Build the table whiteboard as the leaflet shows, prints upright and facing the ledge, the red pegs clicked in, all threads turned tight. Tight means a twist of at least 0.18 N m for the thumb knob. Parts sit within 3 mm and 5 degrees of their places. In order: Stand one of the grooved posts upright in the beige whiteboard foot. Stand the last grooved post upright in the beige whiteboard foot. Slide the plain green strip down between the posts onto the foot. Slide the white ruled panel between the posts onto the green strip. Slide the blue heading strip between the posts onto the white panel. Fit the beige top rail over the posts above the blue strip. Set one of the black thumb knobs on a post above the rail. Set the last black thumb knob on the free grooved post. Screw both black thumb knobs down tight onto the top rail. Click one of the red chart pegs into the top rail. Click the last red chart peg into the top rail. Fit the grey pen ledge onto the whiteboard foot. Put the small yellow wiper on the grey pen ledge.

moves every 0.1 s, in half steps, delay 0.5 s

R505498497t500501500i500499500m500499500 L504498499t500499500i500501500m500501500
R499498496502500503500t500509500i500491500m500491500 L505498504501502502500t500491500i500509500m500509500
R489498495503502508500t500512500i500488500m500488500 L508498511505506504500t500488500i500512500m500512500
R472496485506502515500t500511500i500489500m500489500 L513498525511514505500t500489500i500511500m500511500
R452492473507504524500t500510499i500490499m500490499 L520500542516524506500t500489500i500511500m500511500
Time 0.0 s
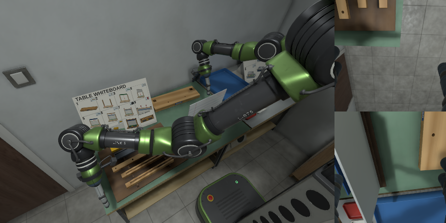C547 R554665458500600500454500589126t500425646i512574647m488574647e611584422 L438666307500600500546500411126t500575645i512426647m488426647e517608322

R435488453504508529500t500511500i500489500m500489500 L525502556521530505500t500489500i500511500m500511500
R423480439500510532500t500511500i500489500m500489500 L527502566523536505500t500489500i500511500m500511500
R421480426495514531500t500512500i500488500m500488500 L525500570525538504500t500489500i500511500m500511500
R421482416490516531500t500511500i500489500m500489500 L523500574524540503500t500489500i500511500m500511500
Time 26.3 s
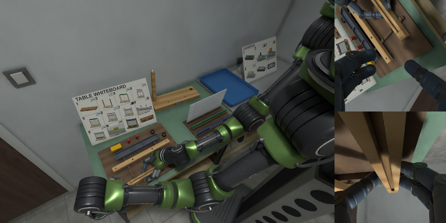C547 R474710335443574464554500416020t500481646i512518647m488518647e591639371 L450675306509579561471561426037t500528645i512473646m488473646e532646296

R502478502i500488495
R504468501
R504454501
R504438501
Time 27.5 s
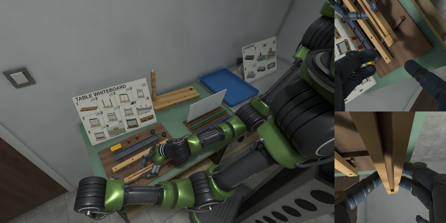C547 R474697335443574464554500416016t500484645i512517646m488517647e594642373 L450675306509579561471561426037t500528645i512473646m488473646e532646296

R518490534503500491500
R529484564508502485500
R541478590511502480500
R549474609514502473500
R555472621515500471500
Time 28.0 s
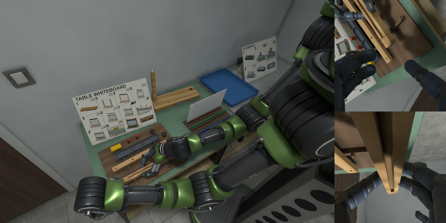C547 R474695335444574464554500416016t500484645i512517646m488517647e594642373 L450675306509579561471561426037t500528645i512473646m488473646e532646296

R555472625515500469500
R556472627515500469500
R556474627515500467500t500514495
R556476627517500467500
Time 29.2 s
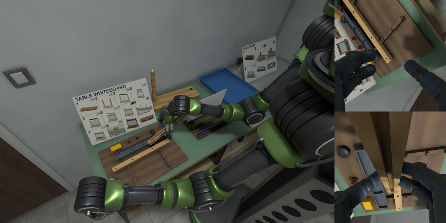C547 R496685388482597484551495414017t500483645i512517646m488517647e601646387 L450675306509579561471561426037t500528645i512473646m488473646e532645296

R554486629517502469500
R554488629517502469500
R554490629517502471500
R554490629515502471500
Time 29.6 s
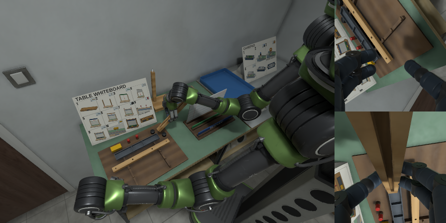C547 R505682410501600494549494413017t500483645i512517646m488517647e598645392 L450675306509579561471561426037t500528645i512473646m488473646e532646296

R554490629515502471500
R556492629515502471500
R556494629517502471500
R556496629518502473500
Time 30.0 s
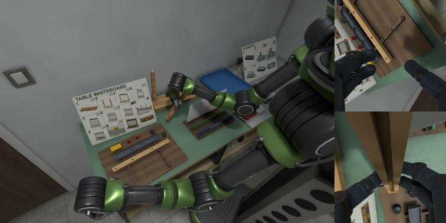C547 R514680432519598503548493412017t500483645i512517646m488517647e596644397 L450675306509579561471561426037t500528645i512473646m488473646e532646296

R558498628518500473500
R558498628517500471500
R559500626517500471500
R558500626517502471500
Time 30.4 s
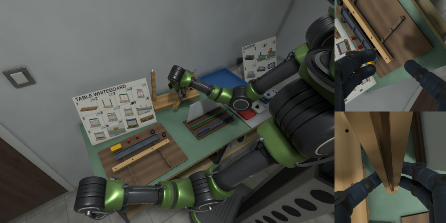C547 R523679454535593511546493411017t500483645i512517646m488517647e593642404 L450675306509579561471561426037t500528645i512473646m488473646e532646296

R557502624517502471500
R557504620518502473500
R550510603514500475500
R540516581511500482500
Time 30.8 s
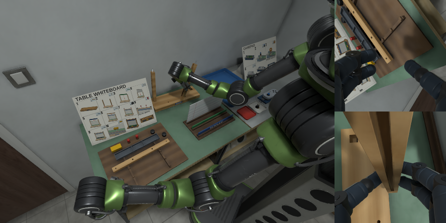C547 R533679475550584519544494410017t500483645i512517646m488517647e591639411 L450675306509579561471561426037t500528645i512473646m488473646e532646296

R527520550508500488500
R514518526
R508512509
hold
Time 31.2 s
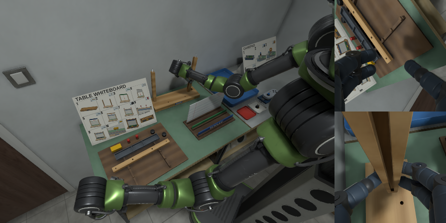C547 R542679496564573526542496409017t500483645i512517646m488517647e588635419 L450675306509579561471561426037t500528645i512473646m488473646e532646296

hold
hold
R500500500
R500502500
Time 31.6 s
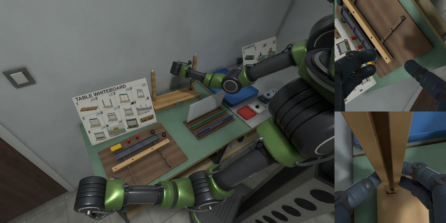C547 R546682505569567529541497409017t500483645i512517646m488517647e586631424 L450675306509579561471561426037t500528645i512473646m488473646e532646296

R498504500
R498506502
R498510502
R500514500
R502514500
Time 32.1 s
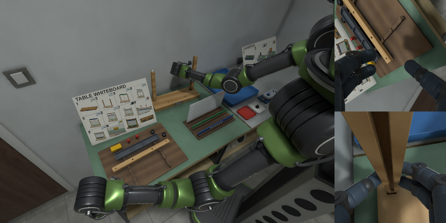C547 R546683505568567529541497409017t500483645i512517646m488517647e586631424 L450675306509579561471561426037t500528645i512473646m488473646e532646296

R504512499
R504506499
hold
hold
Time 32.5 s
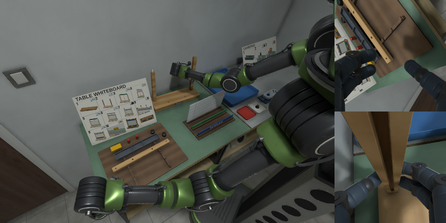C547 R545684505568567529542497409017t500483645i512517646m488517647e585630425 L450675306509579561471561426037t500528645i512473646m488473646e532646296

hold
R502504500
R502508500
R502516500
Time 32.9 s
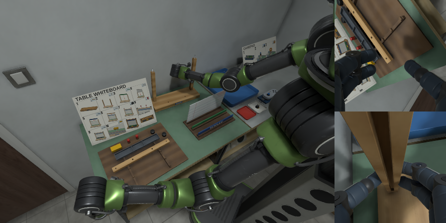C547 R545686505568567529541497409017t500483645i512517646m488517647e585629425 L450675306509579561471561426037t500528645i512473646m488473646e532646296

R504520499
R504520499
R504514499t500510497i500491497m500489496
R502508500t500504499i500497499m500496499
Rt500499500i500501500m500501500
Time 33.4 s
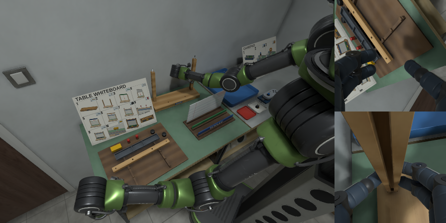C547 R545688505568567529542497409017t500483645i512517646m488517647e584629426 L450675306509579561471561426037t500528645i512473646m488473646e532646296

Rt500498500i500502500m500502500
R504500499t500497500i500503500m500503500
Rt500496500i500504500m500504500
Rt500494500i500506500m500506500
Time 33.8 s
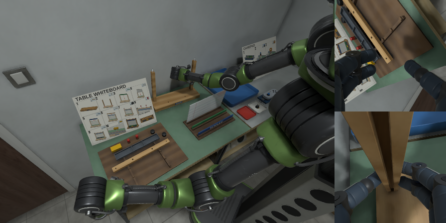C547 R545691505568567529541497409017t500483645i512517646m488517647e584628426 L450675306509579561471561426037t500528645i512473646m488473646e532646296

Ri500504500
hold
Rt500498500
hold
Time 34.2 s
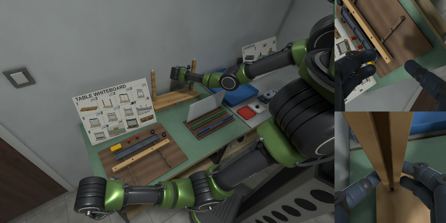C547 R545691505568567529542497409023t500480645i512520646m488520647e583628426 L450675306509579561471561426037t500528645i512473646m488473646e532646296

hold
hold
hold
hold
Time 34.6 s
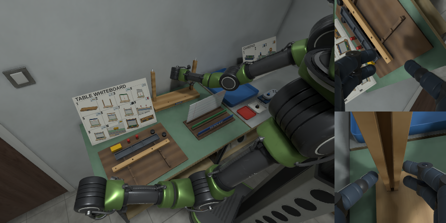C547 R545691505568567529542497409033t500475645i512524646m488525647e583628426 L450675306509579561471561426037t500528645i512473646m488473646e532646296

hold
hold
hold
hold
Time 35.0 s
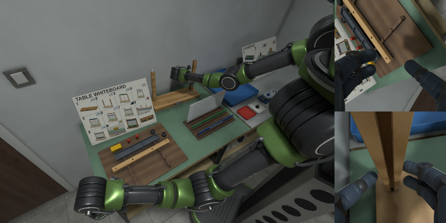C547 R545691505568567529542497409034t500474646i512524646m488525647e583628426 L450675306509579561471561426037t500528645i512473646m488473646e532646296

hold
hold
hold
hold
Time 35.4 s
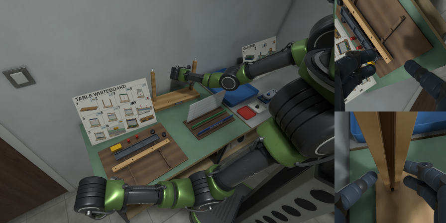C547 R545691505568567529542497409034t500474646i512524646m488525647e583628426 L450675306509579561471561426037t500528645i512473646m488473646e532646296

hold
hold
hold
hold
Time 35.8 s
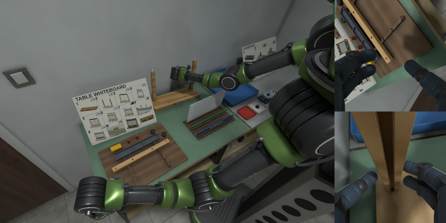C547 R545691505568567529542497409034t500474646i512524646m488525647e583628426 L450675306509579561471561426037t500528645i512473646m488473646e532646296

hold
hold
hold
hold
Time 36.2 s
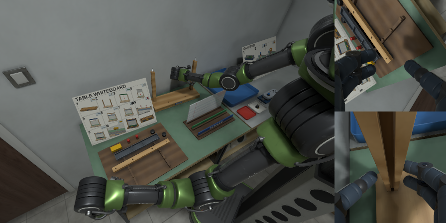C547 R545691505568567529542497409034t500474646i512524646m488525647e583628426 L450675306509579561471561426037t500528645i512473646m488473646e532646296

hold
hold
R495492497
R489486494t500504500i500497501m500495500
R479474485503500504500t500505500i500496501m500494500
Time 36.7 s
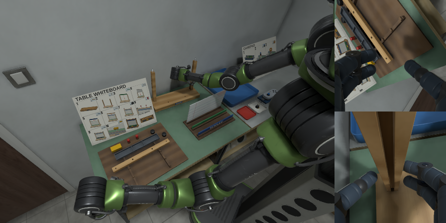C547 R545691505568567529542497409034t500474646i512524646m488525647e583628426 L450675306509579561471561426037t500528645i512473646m488473646e532646296

R476468480504498510500t500505500i500495500m500494500
R479468471509498519500t500501500i500498500m500498500
R490470463513496528500t500505498i500495498m500495498
R502472453514496536500t500502500i500498500m500499500
R513470441515492542500t500506499i500495499m500495499
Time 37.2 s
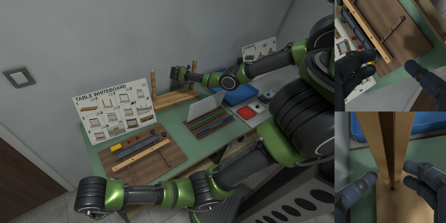C547 R545690505568567529542497409033t500474646i512524646m488524647e583628426 L450675306509579561471561426037t500528645i512473646m488473646e532646296

R522466427515490544500t500510497i500492498m500492498
R531458416513488544500t500499500i500500501m500501500
R539448404512486545500i500503501
R541440396507484543500t500494502
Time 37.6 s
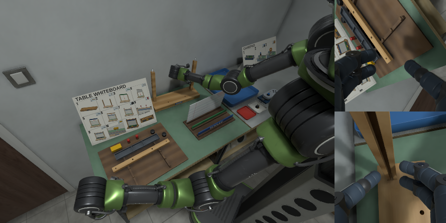C547 R540686501562571533543504410023t500479645i512520647m488519647e586632421 L450675306509579561471561426037t500528645i512473646m488473646e532646296

R545434391505482544500i500502500
R546430389503482544500
R551432390499480543500
R557436391495480541500
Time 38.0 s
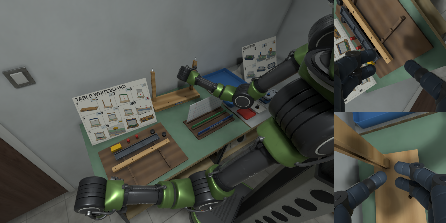C547 R542681490541581542544523413009t500487643i512514645m488513645e603645409 L450675306509579561471561426037t500528645i512473646m488473646e532646296

R565452392490480536500
R573470391487482529500
R577496392485482519500
R578520394481482509500
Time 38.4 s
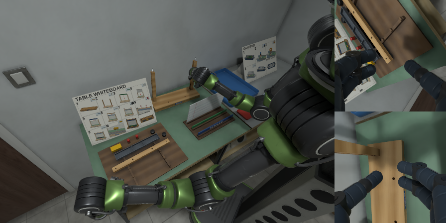C547 R548671472514587548545538419020t500481645i512518647m488518646e624653396 L450675306509579561471561426037t500528645i512473646m488473646e532645296

R577544400480482499500
R570564407479484493500
R560584421476488490500
R546600438476492490500
